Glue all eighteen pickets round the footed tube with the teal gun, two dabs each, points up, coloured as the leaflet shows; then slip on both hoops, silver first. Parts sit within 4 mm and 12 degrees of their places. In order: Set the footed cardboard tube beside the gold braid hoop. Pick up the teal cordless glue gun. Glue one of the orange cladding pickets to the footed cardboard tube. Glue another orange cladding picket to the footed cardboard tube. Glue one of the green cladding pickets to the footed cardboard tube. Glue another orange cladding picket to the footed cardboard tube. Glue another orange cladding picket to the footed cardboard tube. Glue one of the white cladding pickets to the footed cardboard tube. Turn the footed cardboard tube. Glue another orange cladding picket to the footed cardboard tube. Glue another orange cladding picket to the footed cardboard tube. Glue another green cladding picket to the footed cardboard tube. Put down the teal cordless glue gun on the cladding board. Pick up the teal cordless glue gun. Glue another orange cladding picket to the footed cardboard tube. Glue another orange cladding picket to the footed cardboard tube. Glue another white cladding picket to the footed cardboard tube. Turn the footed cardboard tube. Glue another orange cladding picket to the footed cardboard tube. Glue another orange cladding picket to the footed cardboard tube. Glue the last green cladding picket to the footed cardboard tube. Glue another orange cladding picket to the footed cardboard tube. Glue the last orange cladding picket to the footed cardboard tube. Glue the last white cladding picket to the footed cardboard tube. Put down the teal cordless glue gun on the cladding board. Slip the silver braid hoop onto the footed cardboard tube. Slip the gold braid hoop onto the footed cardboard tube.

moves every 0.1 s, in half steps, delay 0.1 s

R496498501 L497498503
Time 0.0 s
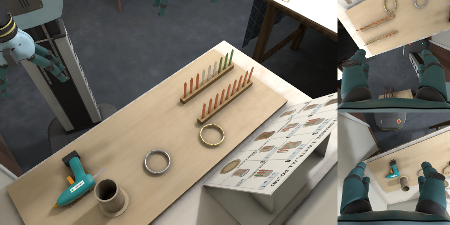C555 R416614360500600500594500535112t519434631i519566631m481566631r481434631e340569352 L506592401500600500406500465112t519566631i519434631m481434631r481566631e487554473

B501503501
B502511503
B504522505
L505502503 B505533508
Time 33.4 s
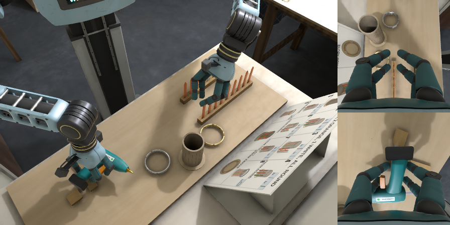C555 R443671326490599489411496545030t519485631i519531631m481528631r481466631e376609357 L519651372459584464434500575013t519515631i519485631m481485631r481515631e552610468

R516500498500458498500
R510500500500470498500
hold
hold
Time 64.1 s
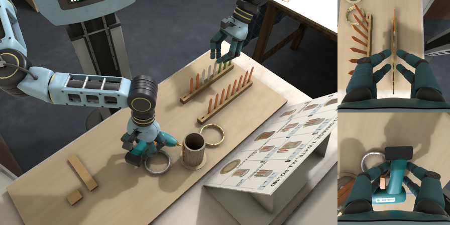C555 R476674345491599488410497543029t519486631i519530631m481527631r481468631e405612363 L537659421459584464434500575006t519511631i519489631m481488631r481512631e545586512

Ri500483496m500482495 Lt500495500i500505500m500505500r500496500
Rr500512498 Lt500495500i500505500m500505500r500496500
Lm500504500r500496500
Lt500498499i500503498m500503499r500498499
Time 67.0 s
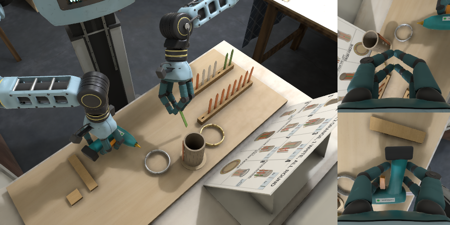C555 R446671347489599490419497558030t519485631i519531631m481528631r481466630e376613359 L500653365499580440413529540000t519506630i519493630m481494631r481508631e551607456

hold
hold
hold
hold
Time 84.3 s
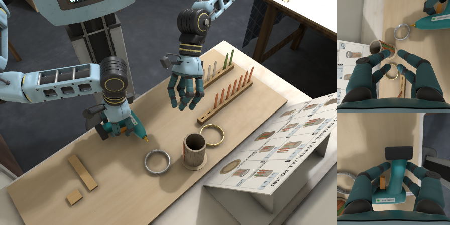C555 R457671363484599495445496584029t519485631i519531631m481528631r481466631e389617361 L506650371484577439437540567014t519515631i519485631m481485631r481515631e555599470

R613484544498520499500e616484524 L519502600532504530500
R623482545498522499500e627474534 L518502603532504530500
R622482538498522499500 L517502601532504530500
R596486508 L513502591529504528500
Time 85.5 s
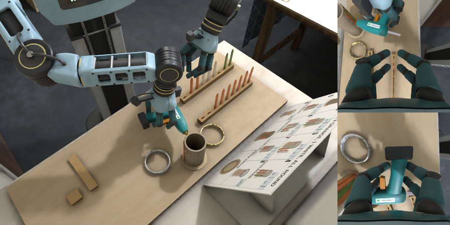C555 R486668367484599497459496591029t519485631i519531631m481528631r481466631e419611370 L511651399459584464434500576014t519515631i519485631m481485631r481515631e553593491

Rt500508497i499488498m499488497r499511498
Rt500511495i499483496m499483495r499516497
Ri499482496m499482495r499516497
Rt500511495i499483496m499483495r499514497
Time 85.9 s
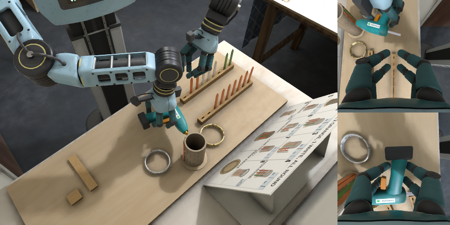C555 R486668367484599497459496591028t519486630i519530631m481527631r481470630e419611370 L511651398459584464434500576014t519515631i519485631m481485631r481515631e553593491

Ri499483496m499483496r499511498
Ri499483496m499483496r499511498
hold
Rt500510497i499484497m499484496r499509499
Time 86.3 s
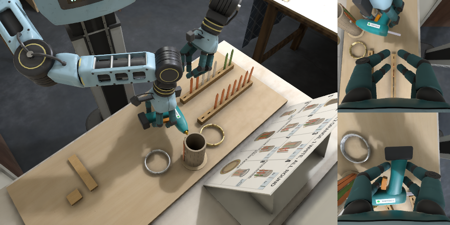C555 R486668367484599497459496591028t519486630i519530631m481527631r481470630e419611370 L511651398459584464434500576014t519515631i519485631m481485631r481515631e553593491

Rt500508497i499487497m499487496r499506499 L498508500
Rt500507498i499489498m499489497r499505499 L499518502
Rt500507498i499491498m499491498r499504499 L499530502
R498502500t500506498i499492498m499492498r499505499 L499536502
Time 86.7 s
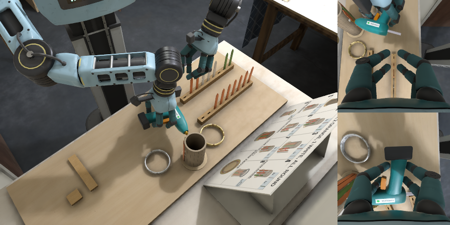C555 R486668367484599497459496591029t519485630i519530631m481527631r481468630e419611370 L511653398459584464434500576014t519515631i519485631m481485631r481515631e553593491

R498522500i499493499m499493499r499505500 L499534502
R498540500t500506498i499493499m499493499r499505500 L497528503
R496538501t500505498i499493499r499505499
Ri499493499m499493498r499506499 L496506501
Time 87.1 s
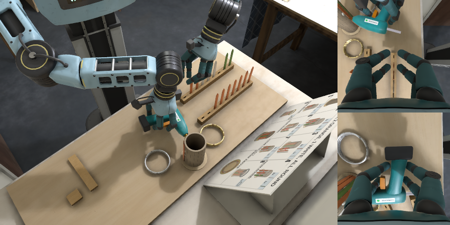C555 R487672367483599497459496591029t519485630i519531631m481527631r481466631e419612371 L511659399459584464435500576014t519515631i519485631m481485631r481515631e554595490

Ri499493499m499493498r499506499
hold
Ri499493499m499493499r499505500
Rt500506498i499491498m499491498r499507499 Lt500495500i500505500m500506500r500496500
Rt500510497i499485497m499485496r499514498
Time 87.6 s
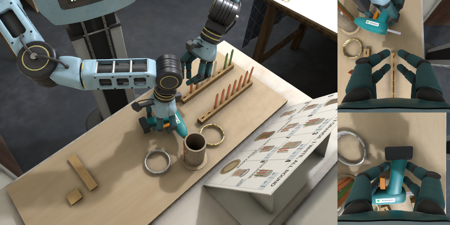C555 R486674367484599497459496591029t519485630i519531631m481527631r481466631e419613371 L511659399459584464435500576014t519515631i519485631m481485631r481515631e554595490

Rt500511496i499483496m499483495r499516497 Lt500495500i500505500m500506500r500495500
Ri499483496m499483495r499515497 Lt500495500i500505500m500506500r500495500
Rt500511495i499483496m499483495r499513497 Lt500495500i500505500m500506500r500495500
Ri499483496m499483495r499511497 Lt500495500i500505500r500495500
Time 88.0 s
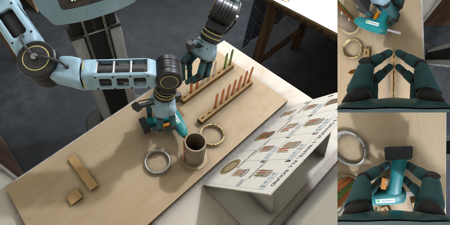C555 R486674367484599497459496591028t519486630i519530631m481526631r481470630e419613371 L511659399459584464435500576001t519508631i519491631m481493632r481510631e554595490

Lt500499499i500502499m500503498r500498499
Lt500496497i500507496m500508495r500493496
Lt500497498i500505497m500506497r500495497
Li500504498
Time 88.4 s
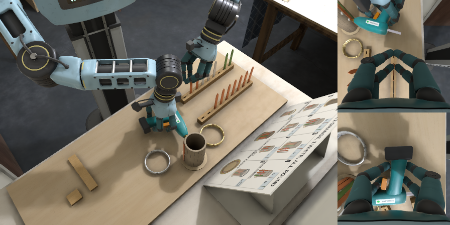C555 R486674367484599497459496591028t519486630i519530631m481527631r481470630e419613371 L511659399459584464435500576000t519506631i519494631m481494631r481509631e554595490

Lt500498499m500505498
hold
Rt499510497i499485497m499485496r499509499 L498494500
Rt499508498i499487498m500487497r499506500 L498472500
Rt500507498i499489498m500489498r499504500 L500448498498502500500
Rt500507498i499491498m500491498r499504499 L503436477491508496500
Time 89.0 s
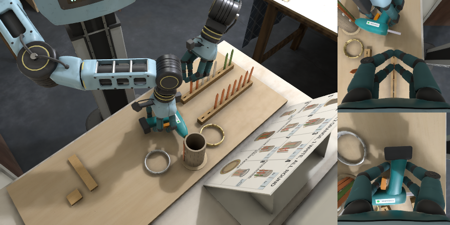C555 R486674367484599497459496591028t519485631i519530631m481526631r481469631e419613371 L511657399459584464434500576000t519506630i519494631m481494631r481509631e554595490

Rt500506498i499492498m499492498r499505499 L509442449483518490500
Ri499493499m499493498r499505499 L517470416478524485500
R497498503i499493499r499506499 L525498394476528483500i500503498e511516413
R488498519500502498500t500505498r499505499 L527518387476526485500e507516406
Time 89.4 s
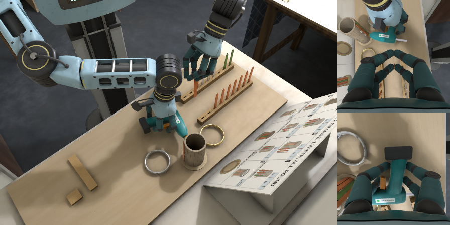C555 R486674367484599497459496591029t519485631i519530631m481527631r481467631e419613371 L513649389460583461443511581000t519506630i519494631m481494631r481509631e554594486

R474498537500504498500i499493499r499505499 L529524393476524485500e501520414
R447494539500506500500m500493499 L523520413480520486500i500503499e496520431
R424490528500508500500 L516516435483514488500e494518448
R408488509500508500500i499494499m500494499 L508510463490508492500e497508468
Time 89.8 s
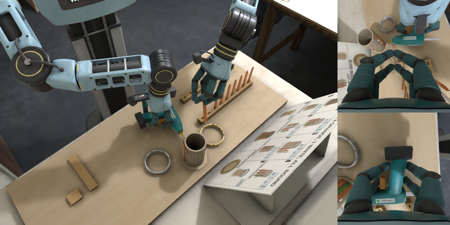C555 R482674372484599496461497592029t519485631i519530631m481527631r481466631e415615369 L518652371460581457457525587000t519506630i519493630m481494631r481509631e555598471

R403490496500510500500i499494499 L502506483
R413490489
R430492490502506501500
R458494495
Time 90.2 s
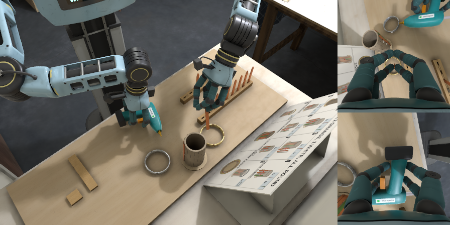C555 R466672371485599497466498594029t519485630i519531631m481527631r481467630e400617363 L519653367461580455460529587000t519506630i519493630m481494631r481509631e555599467

R479496499
R494496501500502502500 Li500504499
R496498501
hold
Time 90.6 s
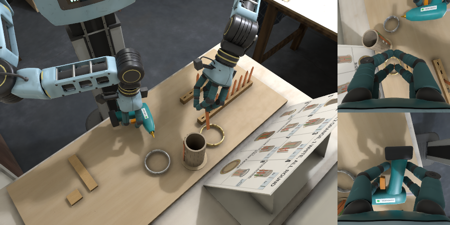C555 R463672371484599498467497594029t519485630i519531631m481527631r481467630e395617362 L519653367461580455459529587000t519506630i519493631m481494631r481509631e555599467

hold
Li500504498
R498498500 Li500503498
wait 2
L481502482498502500500
L465508465
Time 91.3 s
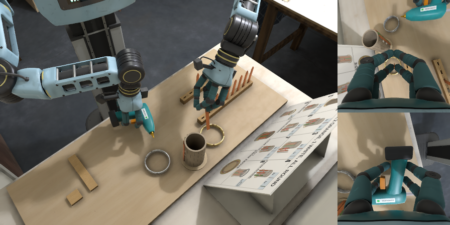C555 R463672371483599498467497594029t519485630i519531631m481527631r481467630e396617362 L519653367461580455459529587000t519506630i519493630m481494631r481509631e554599467

L446514451500502500500
L435516449
L436514455
L446512463
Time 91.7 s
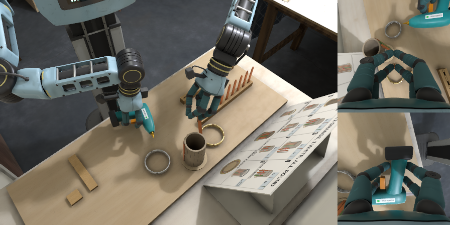C555 R463672371483599498467497594029t519485630i519531631m481527631r481467630e396617362 L512656360460580456460529587000t519506630i519493630m481494631r481509631e553601459

L463510474
L477508481
L485506489
L492504494
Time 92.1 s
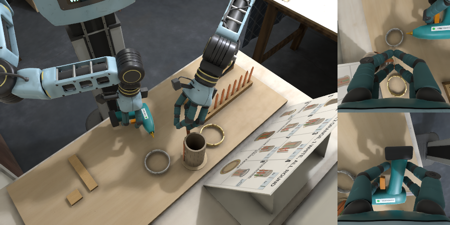C555 R463672371484599498467497594029t519485630i519531631m481527631r481467630e396617362 L505658355460580456460529587000t519506630i519493630m481494631r481509631e550603451

L495504497
L498504499498500499500m500505498r500496499
L497502505493500496500t500502500i500499500m500500499r500500499
L494500512484500493500t500509501i500492501m500492500r500506500
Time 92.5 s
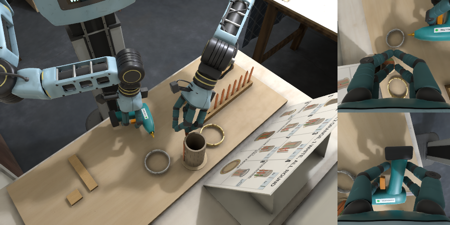C555 R463672371484599498467497594029t519485630i519531631m481527631r481467630e396617362 L504659353460580455460529587000t519506630i519493630m481494631r481509631e550603450

L493496514473500488500t500513501i500488501m500487500r500510500
L493496512463500484500i500489500m500487500r500510500
L494494510459500481500t500506500i500493500m500492500e511500537
L494494508456500479500r500503500
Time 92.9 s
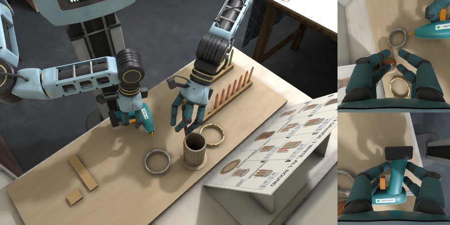C555 R463672371484599498467497594029t519485630i519531631m481527631r481467630e396617362 L504659355467575442463546581020t519519631i519482631m481482631r481518631e552604457

L495490505456502479500
L495490503459502481500
L500488492470500486500
L506490482484500493500
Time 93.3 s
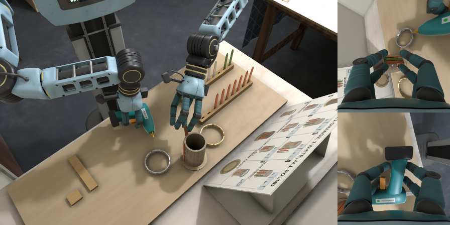C555 R463672371484599498467497594029t519485630i519531631m481527631r481467630e396617362 L503657355473563427470566568023t519520631i519480631m481480631r481520631e552605462

L510492473
L510494473
L506498480
L504496489
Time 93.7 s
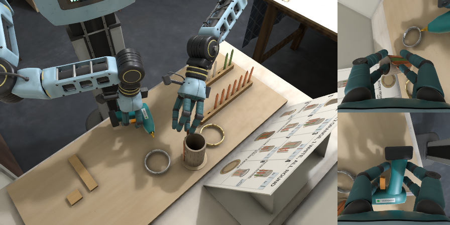C555 R463672371483599498467497594029t519485630i519531631m481527631r481467630e396617362 L505656350475559423472572564023t519520631i519480631m481480631r481520631e552606460

L503498495
L501498498
L499498496
L499498496
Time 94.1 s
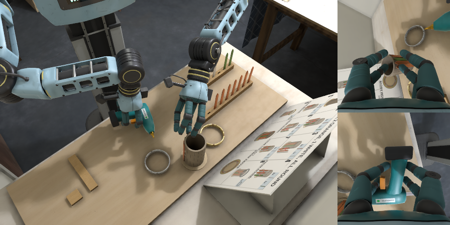C555 R463672371484599498467497594029t519485630i519531631m481527631r481467630e396617362 L506656349475558423472572564023t519520631i519480631m481480631r481520631e552606459

hold
hold
hold
L495478515507496504500t500495500i500505500m500505500r500496500
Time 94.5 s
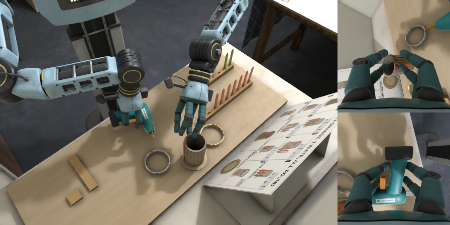C555 R463672371484599498467497594029t519485630i519531631m481527631r481467630e396617362 L506656348475558423472572564023t519520631i519480631m481480631r481520631e552606459

L493460532514494509500
L502458563524490515500t500498500i500501500m500502500r500498500
L513470589531488519500t500496498i500505498m500506498r500495498
L523486608534486523500t500499500i500501500m500501500r500501500
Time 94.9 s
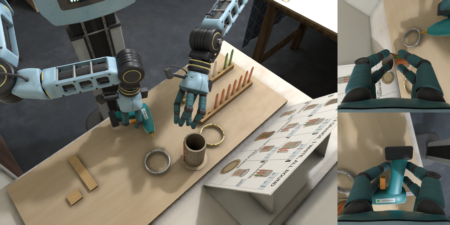C555 R463672371484599498467497594029t519485630i519531631m481527631r481467630e396617362 L506651355475564427465564568016t519516631i519484631m481484631r481517631e553603462

R502496501 L528494613536486524500t500497499i500505499m500505499r500496499
R522496505 L531498614536486524500t500496499i500507498m500506498r500494499
R547494510 L531500614538486524500t500501501i500499501m500498501r500500501
R580492516 L531502614538486524500
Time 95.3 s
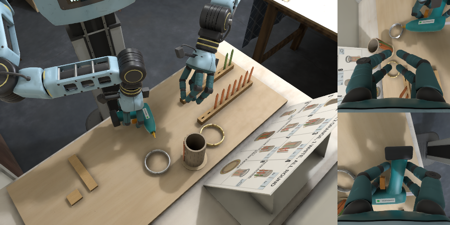C555 R465672371483599498467497594029t519485630i519531631m481527631r481467630e397617362 L512650374471574439451543576006t519512630i519489629m481489630r481512629e555598477

R601490520 L531502614538486524500t500503501
R613490517 L531502614538486524500
R609490510498500499500 L530502612538488524500
R579492488 L527502600534488521500
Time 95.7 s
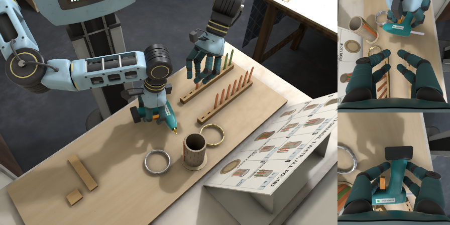C555 R482671374482598498468496594029t519485630i519531631m481527631r481467630e412615368 L517650394465581453439519577013t519515631i519486631m481485631r481515631e553593492

R546494469 L521502583529490518500
R517496467 L510500553519494512500
L502500526
hold
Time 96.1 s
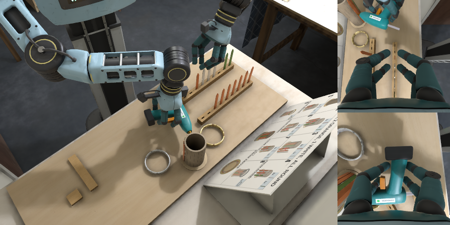C555 R491670369483598498468496595029t519485630i519531631m481527631r481467630e423611374 L521651407459584463434500575014t519515631i519485631m481485631r481515631e550590503

hold
hold
hold
hold
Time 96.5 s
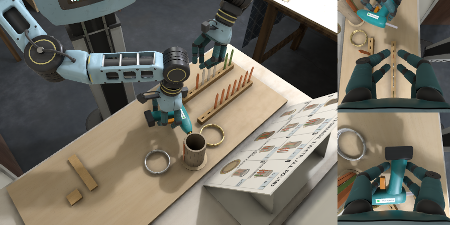C555 R491670369483599497467497595029t519485630i519531631m481527631r481467630e423611374 L521651408459584464434500575014t519515631i519485631m481485631r481515631e550590503

R496498501t499507498i500488498m500488497r500510499
Rt499510497i500483496m500482495r500515498
Rt499511496i500482495r500516497
Rt500511496i500483496r500514497
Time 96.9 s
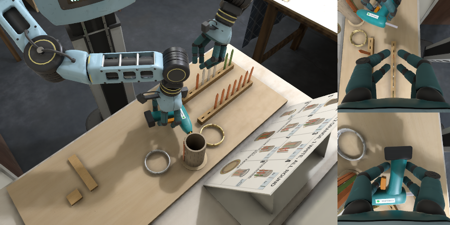C555 R491670369483599497467497595028t518485631i519529631m481526631r481470631e423611373 L521651408459584464434500575014t519515631i519485631m481485631r481515631e550590503

Rr500512498
Rr500511498
hold
Rt500510496i500486496m500485495r500509498
Rt500508497i500488497m500488496r500506498 L496508501
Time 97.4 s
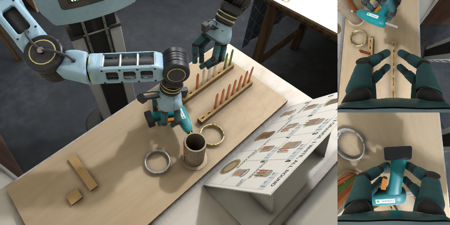C555 R491670369483599497467497595028t519485631i519529631m481526631r481470630e423611373 L521651408459584464434500575014t519515631i519485631m481485631r481515631e550590503

Rt500507498i500490498m500490497r500504499 L496518501
Rt500506498i500492498m500491498 L496530501
R498502500m500492498r500505499 L498534500
R498522500t500506498i500493499m500493499 L498532500
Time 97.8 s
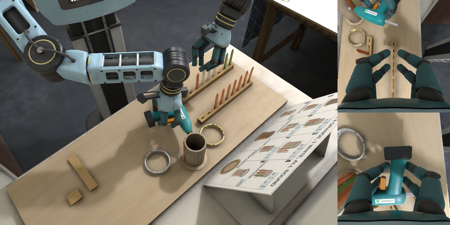C555 R491670369483599497467497595029t519485631i519530631m481526631r481468630e423611373 L521654408459584464434500576014t519515631i519485631m481485631r481515631e550590502

R497540503i500494499m500494499r500505500 L496528501
R497536503500500500500t500505499
Rr500505500
hold
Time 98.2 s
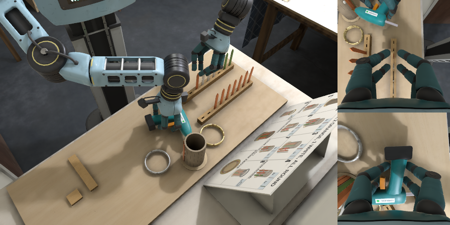C555 R491676369483598497468497595029t519485631i519530631m481527631r481466631e423613375 L521659408459584464434500575014t519515631i519485631m481485631r481515631e550591501

hold
Rt500506498i500492499m500491498r500508499 Lt500495500i500505500m500506500r500495500
Rt500510496i500485497m500485496r500514497 L499500502
Rt500512495i500483496m500483495r500516496 Lt500495500i500506500m500506500
Rr500515497 Lt500495500i500506500m500506500r500495500
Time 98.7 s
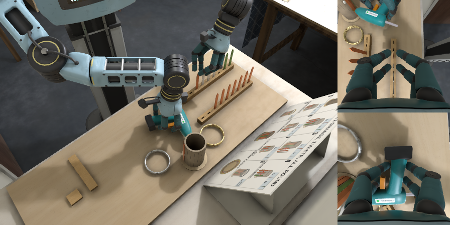C555 R491676369483598497467497595029t519485631i519530631m481527631r481467631e424613375 L521659408459584464434500575007t519512631i519488631m481488631r481512631e550591501

Ri500483496r500512498 Lt500495500i500506500m500506500r500495500
Rm500483495 L496498501t500495500r500495500
Lt500499499i500502499m500503499r500498499
Lt500497498i500505497m500506497r500495497
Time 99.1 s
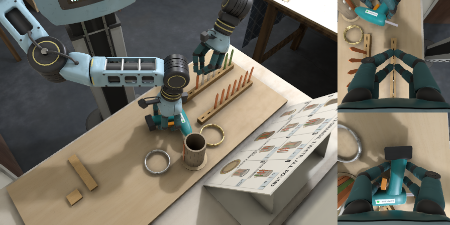C555 R491676369483598497467497595028t519486631i519530631m481526631r481470630e424613375 L521659408459584464434500575000t519507632i519493632m481493632r481508632e550591501

hold
Lr500495498
Lt500498499
hold
Rt500510496i500485496m500485496r500509498 L498494500
Rt500508497i500487497m500487497r500506499 L498472500
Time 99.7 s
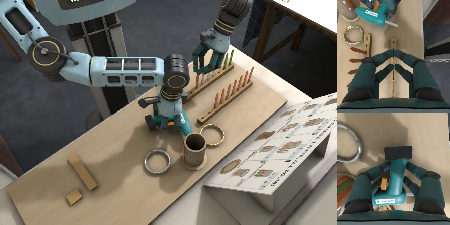C555 R491676369483598497467497595028t519486631i519530631m481526631r481470630e424613375 L521659408459584464434500575000t519507631i519494631m481494631r481508631e550591501

Rt500507498i500489498m500489498r500505500 L500448498500502498500
Rt499506498i500491499m500491498r500504500 L510430483495512497500
Ri500492499m500492498r500504499 L518432463488524494500
Rt500506498i500493499m500493498 L501458434484534493500
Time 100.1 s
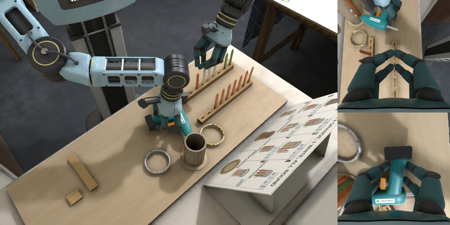C555 R490676369483598497467497595029t519485631i519530631m481527631r481467631e424613375 L523649405458583465439503579000t519507631i519494631m481494631r481508631e551590500

R497500503t500505498r500505499 L474488414482538494500e530518409
R494500520 L451510403482540494500
R484496539i500493499m500493499 L450518399482540492500
R458490539i500494499m500494499 L478520398482540492500
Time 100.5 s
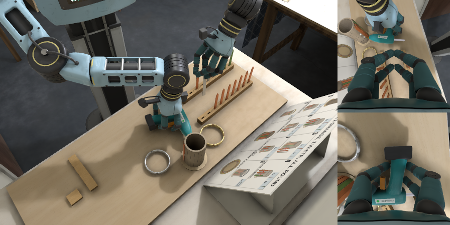C555 R490676371483598497467497595029t519485631i519530631m481527631r481467631e423614375 L519648392453582467457511589000t519507631i519494631m481494631r481508631e554593488

R429484523r500505500 L515518396481538490500
R408482501 L544516397482538492500t500498499i500504498
R405480489 L553516401482536492500
R414482485e424510466 L549514417484530493500
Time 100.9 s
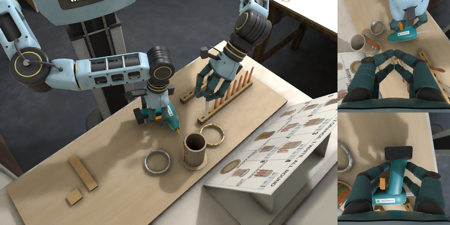C555 R477674374484599497467498594029t519485631i519531631m481527631r481467631e410616367 L522652372448580471482523596000t519507631i519494631m481494631r481508631e554598464

R429484488 L537510438486522493500
R455490492 L521506466
R477494497 L509502488
hold
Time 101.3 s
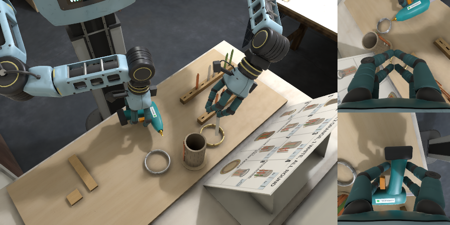C555 R468672372484599497467497594029t519485631i519531631m481527631r481466631e401617364 L527653363447580472493529595000t519507631i519494631m481494631r481508631e552600456

R496498501 L500500502500500498500
hold
Li500503498
L496498501500500500500
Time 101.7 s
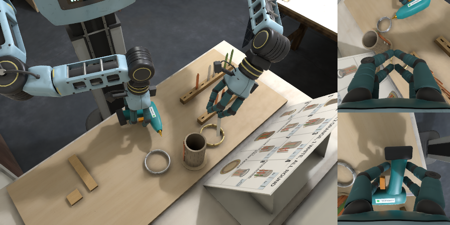C555 R468672372483599497467497595029t519485631i519531631m481527631r481466631e401617364 L528653363448580472493529595000t519507631i519494631m481494631r481508631e552600456

L494500499t500499499
L477506497
L455514494
L433516487e493504479
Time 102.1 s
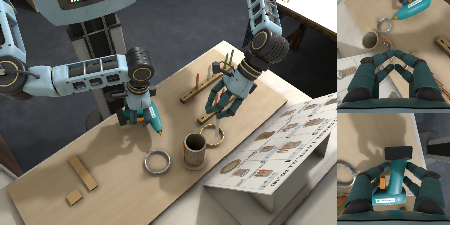C555 R468672372483598497467497595029t519485631i519531631m481527631r481466631e401617364 L525655363447580472493529595000t519507630i519494630m481494631r481508631e552601455

L422516481e490506476
L426514480t500498500e489504470
L436514482
L456510486
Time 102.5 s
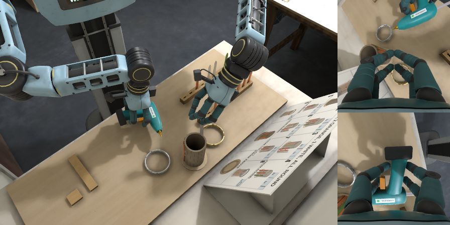C555 R468672372483598497467497595029t519485631i519531631m481527631r481466631e401617364 L513658359448580472493529595000t519507631i519494630m481494631r481508631e550602451

L469508491t500498499i500504499
L482506494
L487506497
L493504497
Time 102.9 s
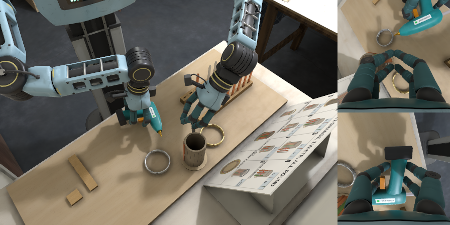C555 R468672372483598497467497595029t519485631i519531631m481527631r481466631e401617364 L509659358447580472493529595000t519507630i519494630m481494631r481508631e549602449

L496502499498500500500
L498498499492500500500t500502500i500499500m500500499r500499499
L499496496483500498500t500509501i500491501m500492500r500506500
L498494500470500497500t500512501i500486501m500487500r500511500
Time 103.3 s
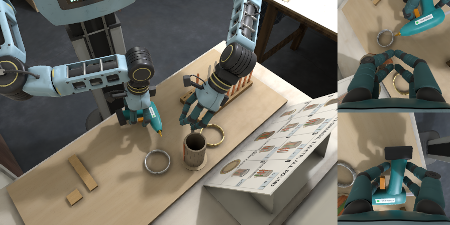C555 R468672372483598497467497595029t519485631i519531631m481527631r481466631e401617364 L509659357447579470493532595000t519509631i519493631m481493631r481509631e549603449

L497494505460500497500t500510500i500487500m500488500r500511500
L498494509454500496500i500493500r500507500
L498492509452500497500t500502500
L497492507452500497500i500499500
